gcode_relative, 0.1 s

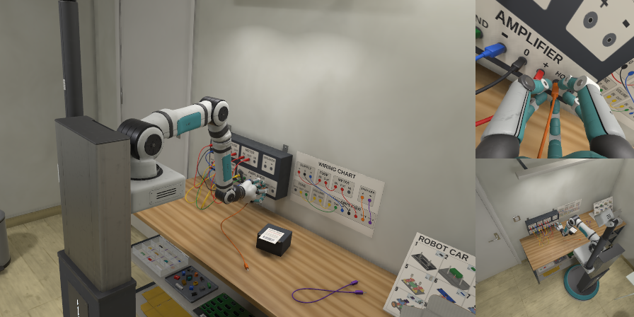R 779 76 922, 98 -1 -18, -6 -95 -30, 28, tips 0 -22 147, 21 -7 147, 13 18 147, -12 18 146, -21 -7 147. Base. Camera -550 -998 1688, 68 65 -34, 71 -70 9

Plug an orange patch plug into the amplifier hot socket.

G91 G1 X0.0 Y0.0 Z0.0 A0.0 B0.0 C0.0 S18.4
M100 (thumb) 0.0 1.8 0.0
M100 (index) -2.0 1.0 0.0
M100 (middle) -1.0 -1.5 0.0
M100 (ring) 0.9 -1.0 0.0
M100 (little) 2.0 0.5 0.0
